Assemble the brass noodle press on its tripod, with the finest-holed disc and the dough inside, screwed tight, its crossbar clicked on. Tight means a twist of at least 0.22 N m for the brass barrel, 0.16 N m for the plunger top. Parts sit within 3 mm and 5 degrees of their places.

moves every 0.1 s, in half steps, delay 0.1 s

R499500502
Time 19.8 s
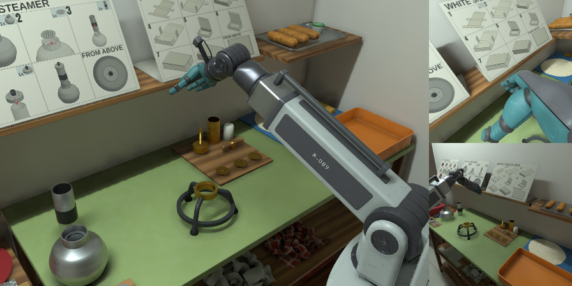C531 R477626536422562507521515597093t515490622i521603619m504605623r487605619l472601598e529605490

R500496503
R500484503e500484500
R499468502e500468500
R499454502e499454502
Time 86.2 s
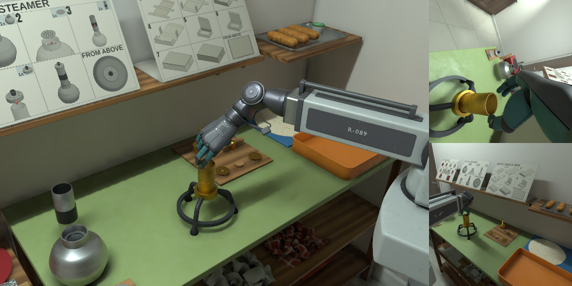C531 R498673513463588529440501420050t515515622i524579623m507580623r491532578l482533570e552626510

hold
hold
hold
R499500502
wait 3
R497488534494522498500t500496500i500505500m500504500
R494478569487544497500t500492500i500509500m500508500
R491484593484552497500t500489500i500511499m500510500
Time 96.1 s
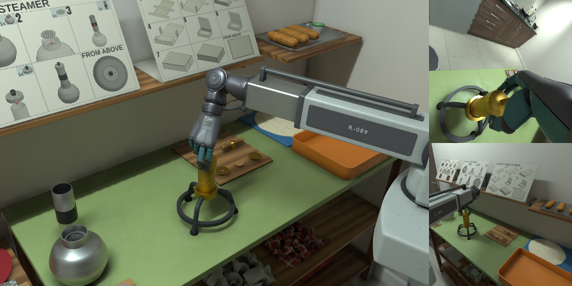C531 R498674514492599512466508406051t514514622i524581623m506579622r492528564l483531556e527623523

R497502500500622503500
R499502502502620501500
R499502502502618501500t504525495i498490500
R499502502502618501500
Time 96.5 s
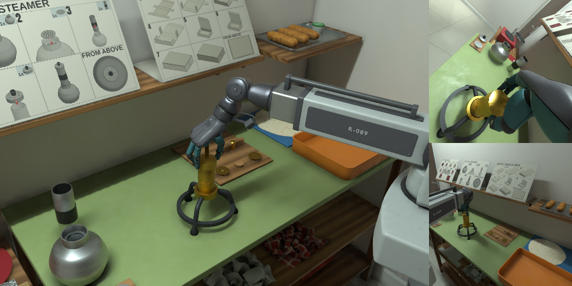C531 R498674514505599513403508476051t514514622i524581623m506580622r492528564l483531556e543623506

R499504502502620501500
R499504502503620500500
R499504502503618500500
R497504503503620500500
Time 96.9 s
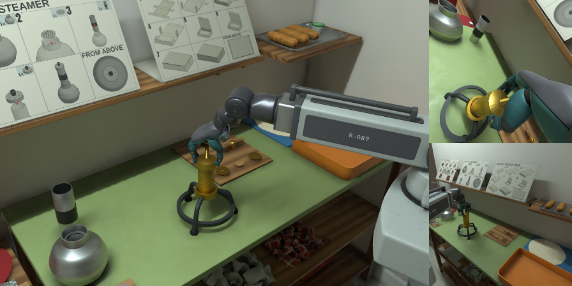C531 R498674514513599506413508549051t514516622i523583623m506581622r492528564l483531556e542623494

R499504504501620498500t504522494i499487499m500486497
R499504504501620498500
R499504504501620498500
R500504503501620498500
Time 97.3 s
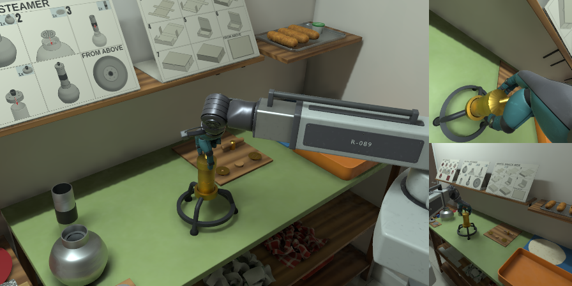C531 R498675514512599494490507599051t516515622i523582623m506580622r492528564l483531556e522623484

R500504503500620497500
R502504504500618497500t501522495
R502504504500612497500
R500504503500574497500
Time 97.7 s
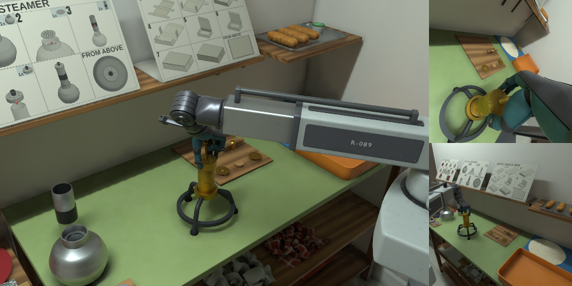C531 R498675514504599487568507573051t516515622i524582623m506580622r492528564l483531556e504623491

hold
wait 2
Rt500511498i499494500m500493499r500500499
Rt499500500i500499500m499500500r500500499
Rt500499500i500501500m500501500r499500500
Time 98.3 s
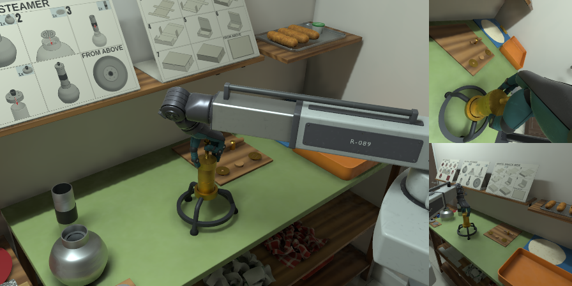C531 R498675514503599487576506564052t516515622i524583623m506581622r492528564l483531556e502623493

R502504501500502500500r499500500
Rt500499500i500501500m501501500r500500499
R500502503t500499500i500501500m500501500r501500500l500500501
Rt500494500i500505500m500505500r500500501l500500502
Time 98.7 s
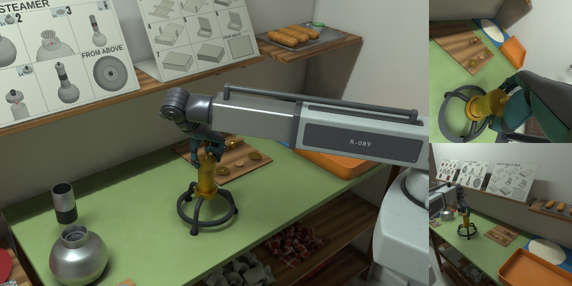C531 R498675514503599487577506564056t516513622i524584623m506583622r492528565l483531556e502624493

Rt500492500i500506500m500507501r500500505l500500507
Rt500494500i500504500m500505501r499502509l500500505
Ri500501500l500500506
R500498503500476500500i500499500r500501505
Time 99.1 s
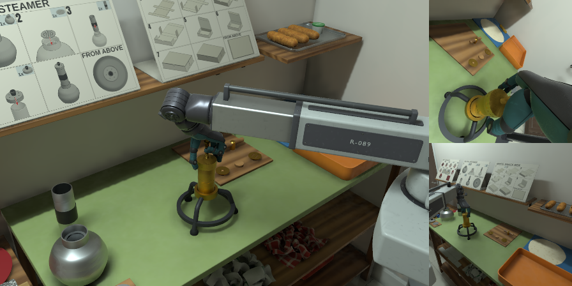C531 R498675514503599487577506564068t515506622i524590623m506589623r492529570l483531561e502624493

R500496503499432502500r500501505l500501508
R499496502500400500500
R500498500500388500500
R498498499500386500500
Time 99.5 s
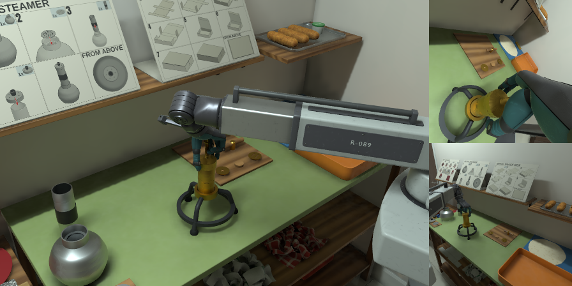C531 R498675514509599489536507593068t515506622i524589623m506589623r492531578l482532569e513623486

R500498500500386500500
R500498500502386501500
R500500500500386503500
R502500501499386502500
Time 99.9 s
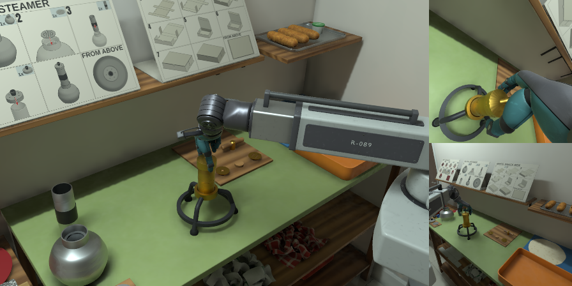C531 R498675514516599498465508593068t515506622i524589623m506589623r492531578l482532570e527623484

R502500501499388502500
R502498501497388503500
R502498501497386503500
R503498503497388503500
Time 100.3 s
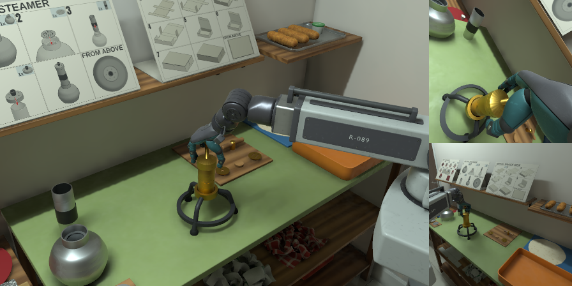C531 R498675514514599509408509538068t515506622i524589623m506589623r492531578l482532570e541623493

R502500504497390503500
R500500503499388502500
R500500503497388500500
R500498503496386499500
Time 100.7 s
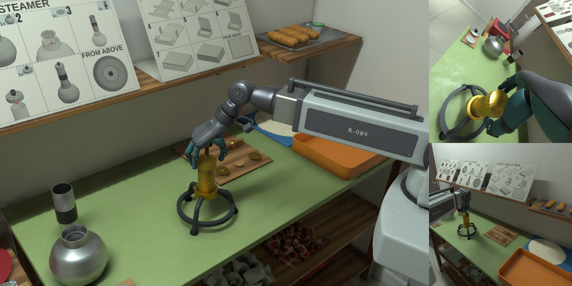C531 R498675514501599516414509450068t515506622i524589623m506589623r492531578l482532570e540623513

R502500504496386499500
R500500503497384500500
R502500504498386499500
R502500504497386497500
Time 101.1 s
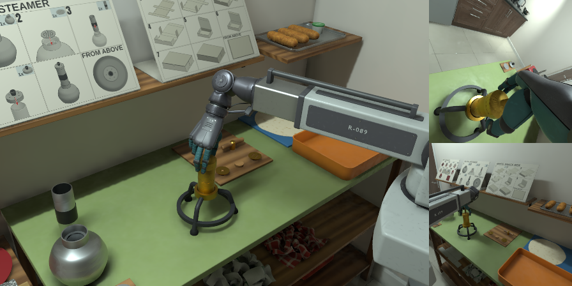C531 R498675514491599512468508406068t515506622i524589623m506589623r492531578l482532570e530623522

R499500504498386496500
R499498504498412496500
R499498502497456497500
R500498500498486499500
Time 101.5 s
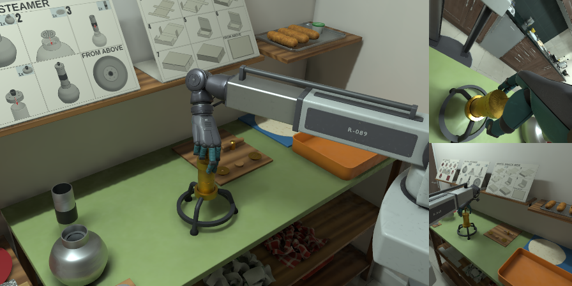C531 R498675514486599501544508411068t515506622i524589623m506589623r492531578l482532570e511623524

hold
R500500503
hold
Rt500504500i500495500m500497500
Rt500505500i500494500m500495500
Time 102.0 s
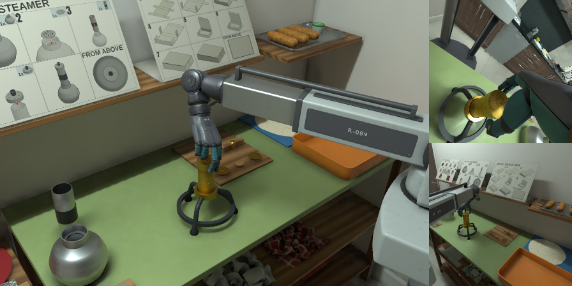C531 R498675514486599501547507412068t515506622i524589623m506589623r492531578l482532570e511623524

Ri500494500
Rt499503500i500494500m500495500
Ri500494500m500495500
Rt500502500i500494500m500495500
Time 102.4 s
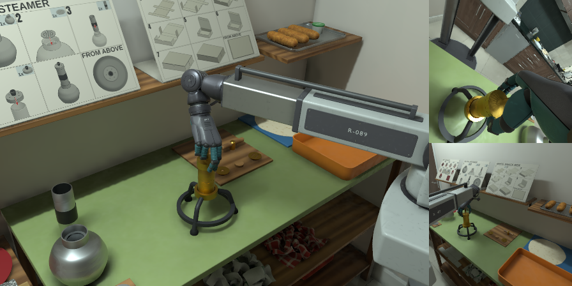C531 R498675514486599501547507412058t515510622i524582623m506584623r492531578l482532570e511623524

Rt500498500i500499500m500495500
Rt500501500i500499500m500499500
Rt500510499i499495500m500496499r500500498l500500499
Rt501519497i499490499m500491497r500499496l501499497
Rt501524496i499487499m500487497l501499496
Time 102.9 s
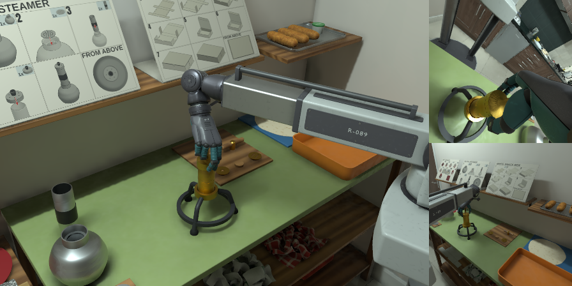C531 R498675514486599501547507412053t515512622i524580623m506580623r492531578l482532569e511623524

Ri499487499r500499496l502499496
R500500503500524500500t501523495i499486499m500486497r500499496l501499496
R499504502500568500500t501524495m500487497r500499496l501499496
R500504500500600500500r500499496l501499496
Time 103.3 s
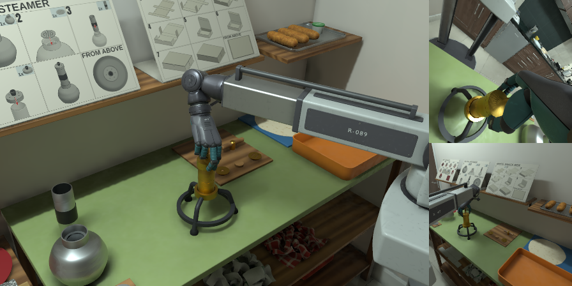C531 R498675514487599502535507407051t515513622i525579623m506579623r492530573l484530563e515623525

R500504500500612500500t502523495r500499496l501500497
R499504502502614501500r500499496
R499504502502614501500r500499496l500501498
R499504502502614501500
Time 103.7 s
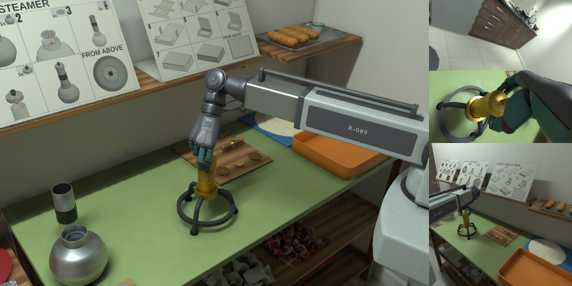C531 R498675514493599512458508410051t514513622i525579623m506579623r492528569l484530559e533623520

R500504503502614501500t504524495r500500496l500501498
R500504503502614501500
R500504503502612501500
R500504503502612501500r500500497
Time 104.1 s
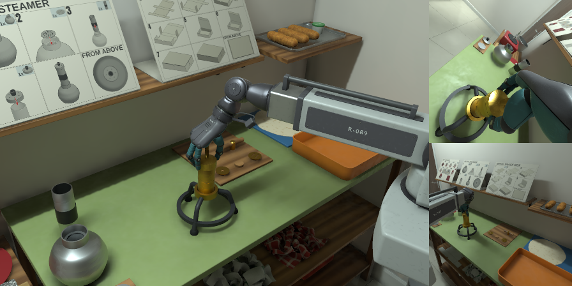C531 R498675514504599513405508470051t514513622i525579623m506580623r492528566l483531557e543623506

R502504501502612501500
R502504501503614500500
R502504501503614500500t505522495i498485498m500485497r500501498
R502504501503612500500
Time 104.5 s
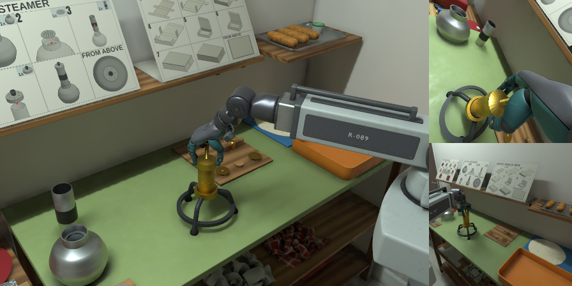C531 R498675514512599507408508539051t514514622i525580623m506580623r492528565l483531556e542623494

R502504501501614498500
R502504501501614498500
R502504501500612497500
R502504501500614497500
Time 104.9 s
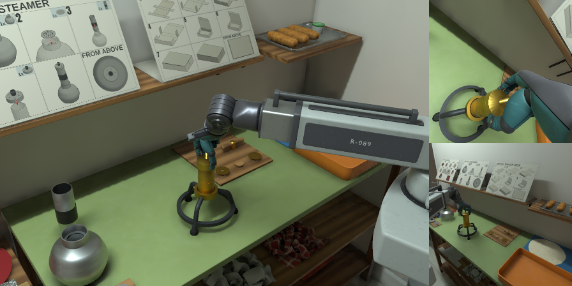C531 R498675514513599497466507594051t516514622i524580623m506580623r492529564l483531556e529624485

R502504501500614497500
R502504501500612497500
R502504501500614497500
R499504502500590497500t500522496
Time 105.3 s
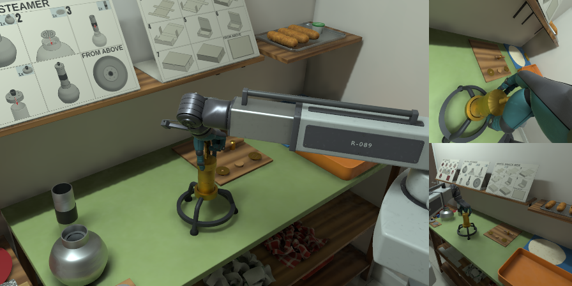C531 R498675514506599488554507584051t517514622i524580623m506580623r492529564l483531556e506624490

R499504502500544497500
hold
R500504500498502499500
hold
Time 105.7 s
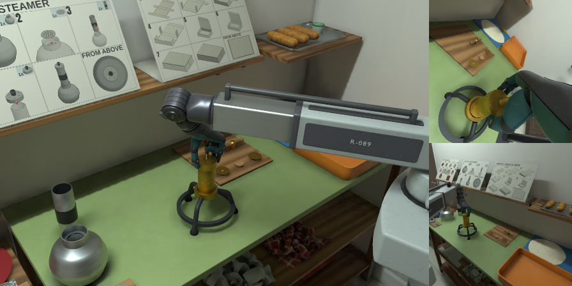C531 R498675514503599487576506564051t516513622i524580623m506580623r492529564l483531556e502624493

Rt501512499i499492500m500493499r500500499
Rt500501500i499500500m500501500r500500499l499500500
Rt500499500i500501500r499500500l499500500
Rr499500500l501500500
Rt500499500i500501500m500501500r500500501l501500500
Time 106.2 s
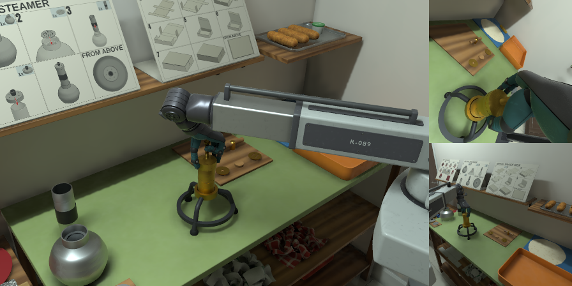C531 R498675514503599487577506564055t516512622i525582623m507582623r492529564l482531556e502624493

Rt500499500r501500500
Rt500495500i500504500m500505500r500500501l500500501
Rt500493500i499506500m500508500r500500503l500499505
Rt499495500i499507500m500506500r499501509l500500510
Ri499503500l500500506
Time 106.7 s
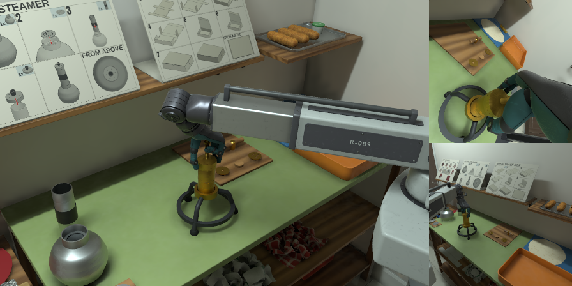C531 R498676514503599487576506564067t516506622i524588623m507588623r492529567l483531559e502624493

Rt499500500r499501506l500500504
Rr499502504l499502506
R500498503500476500500r500502504l499502507
R499496504500432500500r500501503l500501502
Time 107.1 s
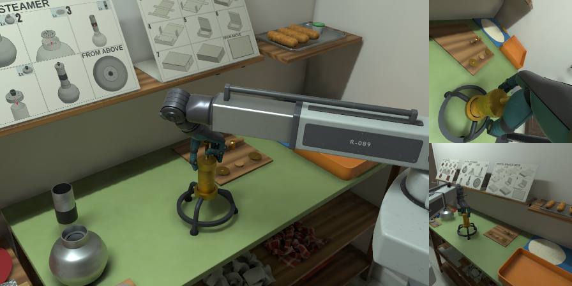C531 R498676514503599487575506565069t515505622i524589623m507589623r491531576l482531567e503624492

R500496503500400500500l500501502
R502498501500390500500
R500498500500388500500l500500502
R499498502500386500500
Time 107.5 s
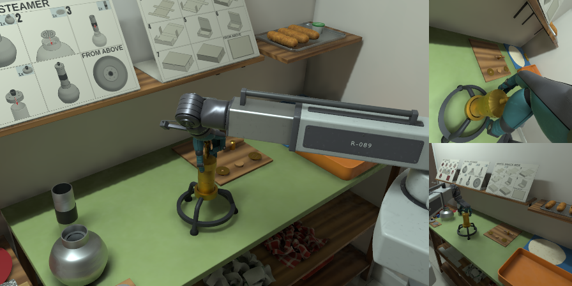C531 R498675514511599490526507596069t515505622i523589623m507589623r491531578l482533569e514624486

R499498502499386502500
R500500500500386503500
R500500500500386503500
R502498501500388503500
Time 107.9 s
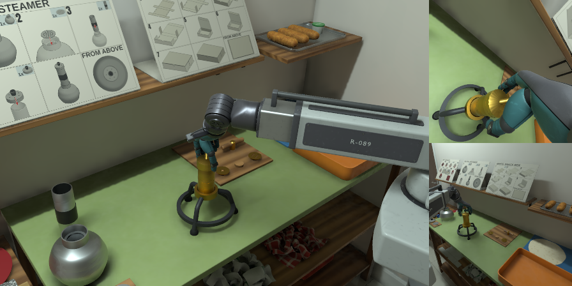C531 R498675514516599502439508579069t515505622i523589623m507589623r491531578l482532570e536624488

R502498501499386502500
R502498501497388503500
R500498503497386503500
R500500503497388503500
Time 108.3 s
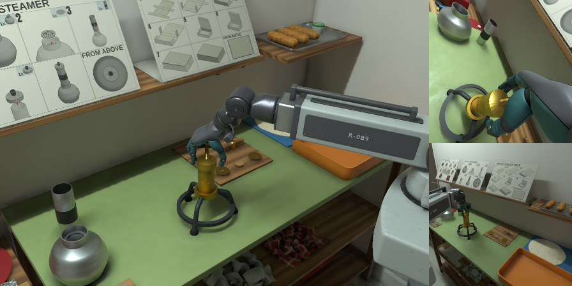C531 R498675514511599511402509519069t515505622i523589623m507589623r491531578l482532570e543623497

R500500503497386500500
R500500503497386500500
R500498503497386500500
R502500501497386500500
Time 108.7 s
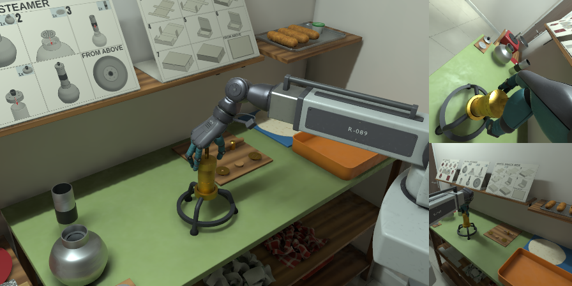C531 R498675514498599515426509434069t515505622i523589623m507589623r491531578l482532570e537623517

R500500503496388499500
R502500504497386497500
R502500504498386499500
R502500504498386499500
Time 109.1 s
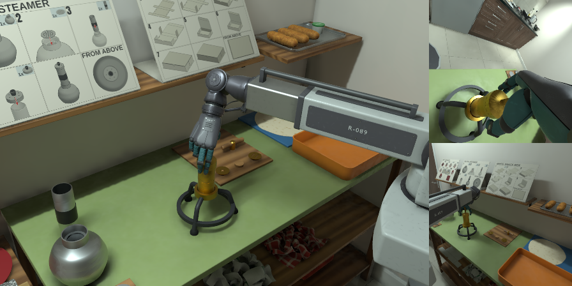C531 R498675514488599509498508400069t515505622i523589623m507589623r491531578l482532570e520623525

R500498503498412496500
R499498502498454496500
hold
hold
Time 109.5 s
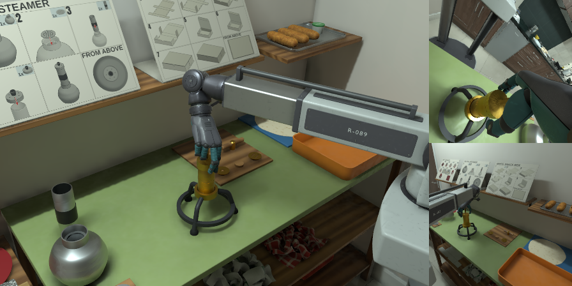C531 R498675514486599501546507412069t515505622i523589623m507589623r491531578l482532570e511623524

R500500503
Rt500504500i500498500m500497500
Rt500505500i500496500m500495500
Ri500495500
Rt500503500i500495500m500495500
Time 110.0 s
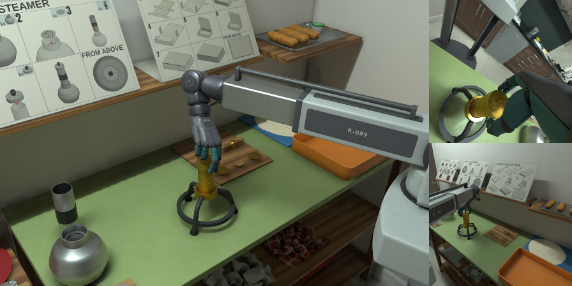C531 R498675514487599501547507412062t515509622i523586623m506586623r491531578l482532570e511624524

Ri500495500m500495500
Rt500502500i500495500m500495500
Rt500503500i500495500m500495500
Rt500499500i501500500m500494500
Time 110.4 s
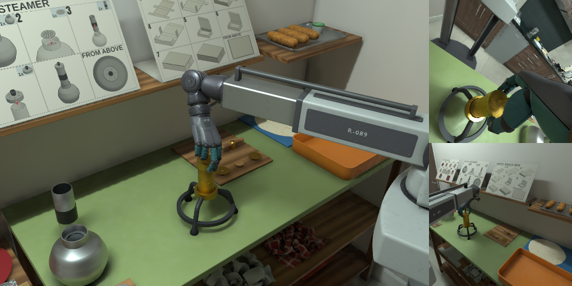C531 R498675514487599501547507412056t515511622i523581623m506581623r491531578l482532570e511624524

Rt501504499i500498500m500497499r500500499
Rt501514498i499493500m500494498r500499496l501500498
Rt502523495i499488499m500490497l502499496
Rt501523495i499488499m499488497r500499496
R500500503500526500500t502524495i499486499m499487497r500499496l502499496
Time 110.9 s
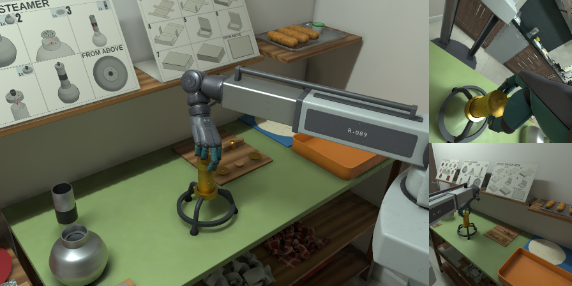C531 R498675514487599501547507412051t515513622i524580623m506579623r492530575l483531567e510624524

R500502500502574501500r500499496l501499496
R500504500502610501500t502523495r500499496l501499496
R499504502500622500500m500487497r500499496l501499496
R499502502499624502500r500499496l501500497
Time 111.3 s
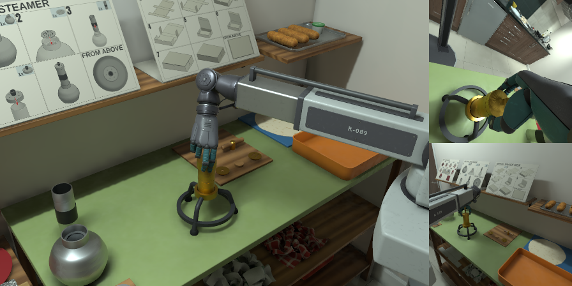C531 R498675514491599510482508402051t514513622i524580623m506579623r492529571l484530562e525624524

R499502502500624503500r500499496
R500504503502624501500r500499496l500501498
R499502504502624501500
R499502504502624501500r500500496l500501498
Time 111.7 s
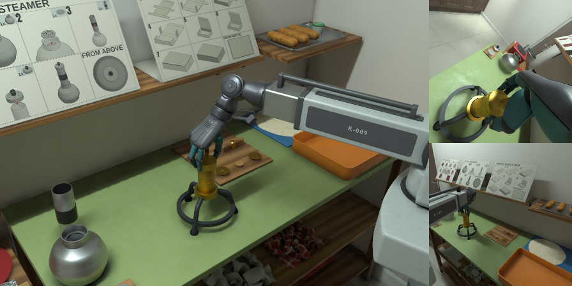C531 R498675514502599514412508453051t514514622i524580623m506579623r492528567l483530558e541624511

R500504503502622501500
R500504503503622500500
R500504503503624500500
R502502504503624500500t503522495r500501498
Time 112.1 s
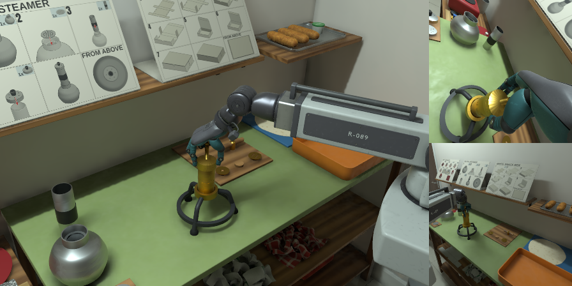C531 R498676514511599508404509528051t514514622i524580623m506580623r492528565l483531557e543624498

R502504504503624500500
R502504504503622497500
R502504504503622497500
R503504503503606497500
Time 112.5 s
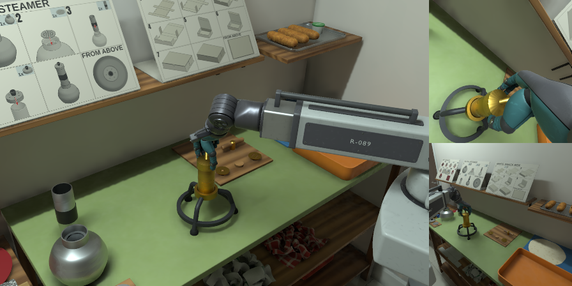C531 R498676515514599497461508592051t515514622i524581623m506579623r492529565l483531556e532624486

R502504501503574497500
R503504503500552497500
R503504503500542497500
R503504503498540499500
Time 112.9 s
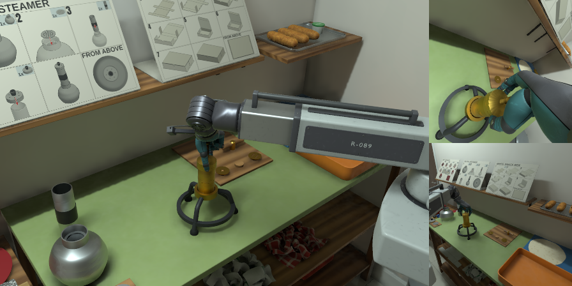C531 R498676514511599492515506599051t512514622i525580623m507580623r492529565l483531556e517624485

R503504503498542499500t506522495i497485498r500500498
R503502503498534499500
R502502501500518497500t509522495
hold
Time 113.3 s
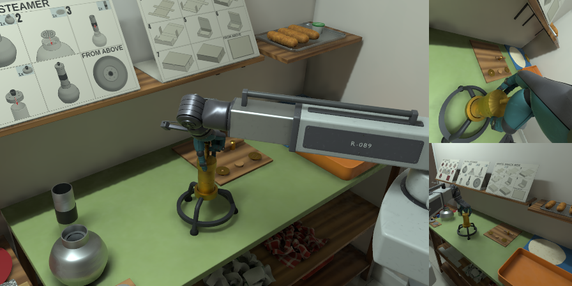C531 R498676515509599490535506593051t509514622i525579623m507580623r492529564l483531556e512624486

R502502501t512523495m499485497
hold
Rt506512499i498493500m500493499r500500499
Rt499500500i500499500m501501500r500500501
Rt499500500i500501500r499500500
Rt499499500m500501500r500500499
Rm500501500r500500499
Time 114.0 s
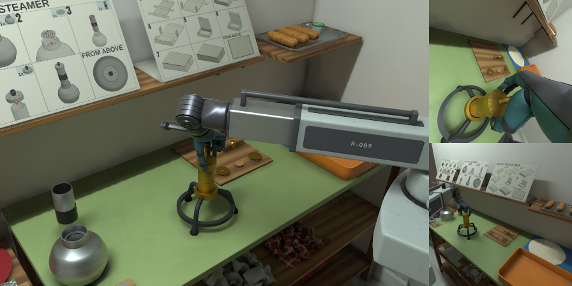C531 R498676514509599490536506593053t509513622i525581623m507581623r492529565l483531557e512624486

Rt500499500i500501500m500501500
Rt501495500i500505500m500505500r500500501l500500501
Rt503493500i499506500m500508500r500500503l500500502
Rt504495500i499507500m500506500r499501509l499500509
Rt504498500i499503500l499500506
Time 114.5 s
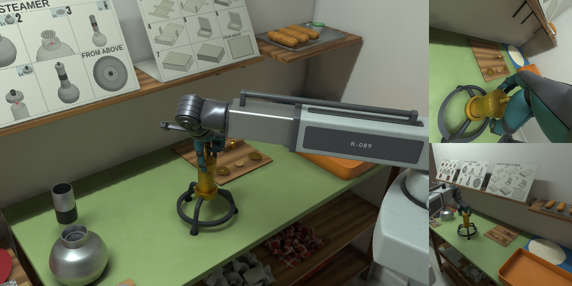C531 R498676514509599490536506593063t510508622i525586623m507586623r493529566l483531557e511624486

Rt503500500i499501500r499501506l500501509
Rr500502505l500501507
Rr500501503l500501502
Rr500501502l500501502
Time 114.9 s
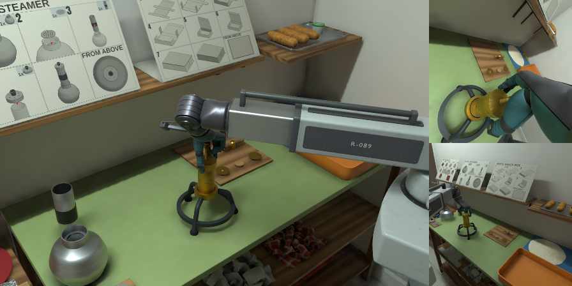C531 R498676514509599490536506593068t514506622i524589623m507589623r492531576l482532568e511624486

Rl500501502
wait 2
R500474503l500500501
R500444503l500500501
R500420503
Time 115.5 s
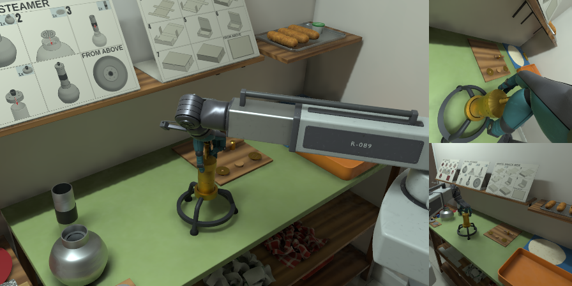C531 R498674514510599490537506593068t515506622i524589623m507589623r492531578l482532570e511623487

R500412506
R505410525500490500500
R512418547502480501500
R516436564503474503500
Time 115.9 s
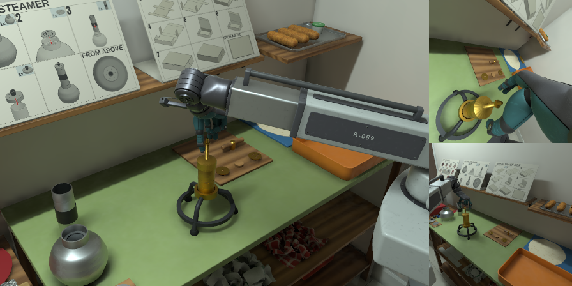C531 R499656516509599490534506594068t515506622i524589623m507589623r492531578l482532570e512608488

R518458571503474503500
R520490578503474503500
R522518585503474503500
R524546595502474504500
